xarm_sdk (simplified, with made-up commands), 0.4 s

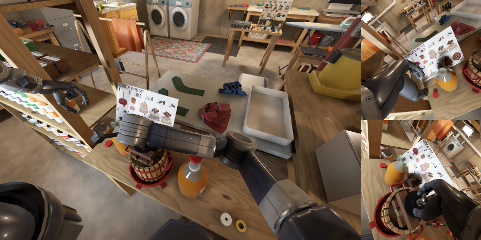R 401 195 1032, 0 0 -100, 94 33 0, 37, tips 16 21 124, 24 72 125, 6 73 125, -10 43 56, -22 42 51. L 480 470 1121, -2 -14 -99, -95 30 -3, 37, tips 15 -21 124, 24 -73 126, 6 -73 125, -10 -40 66, -21 -39 60. Base. Camera 112 12 1492, 67 8 -74, 12 -99 0
right.set_servo_cartesian([400.7, 195.2, 1032.3, 180.0, -0.1, 109.3])
right.set_gripper_position(328)
right.move_thumb(15.8, 20.6, 124.4)
right.move_index(24.2, 72.1, 125.4)
right.move_middle(5.6, 73.0, 125.4)
right.move_ring(-10.3, 43.0, 55.9)
right.move_little(-22.1, 42.1, 50.6)
left.set_servo_cartesian([479.7, 470.3, 1121.3, -178.4, -8.0, -108.0])
left.set_gripper_position(326)
left.move_thumb(15.1, -21.0, 124.5)
left.move_index(23.6, -72.9, 125.7)
left.move_middle(6.1, -72.8, 125.4)
left.move_ring(-9.9, -40.0, 66.3)
left.move_little(-21.4, -38.7, 59.8)
base.move(0.0, 0.0, 0.0)

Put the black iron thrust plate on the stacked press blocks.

right.set_servo_cartesian([400.8, 195.1, 1032.9, 180.0, -0.1, 109.3])
right.set_gripper_position(447)
right.move_thumb(15.6, 13.5, 124.4)
right.move_index(24.2, 79.2, 125.4)
right.move_middle(6.1, 79.8, 125.4)
right.move_ring(-10.3, 41.5, 58.9)
right.move_little(-22.1, 40.6, 54.1)
left.set_servo_cartesian([479.7, 470.4, 1121.2, -178.5, -8.0, -108.0])
left.move_thumb(15.0, -21.1, 124.4)
left.move_index(23.6, -72.3, 125.7)
left.move_middle(6.2, -72.1, 125.5)
left.move_ring(-10.0, -40.1, 65.7)
left.move_little(-21.2, -38.7, 59.9)
base.move(0.1, 0.0, 0.0)
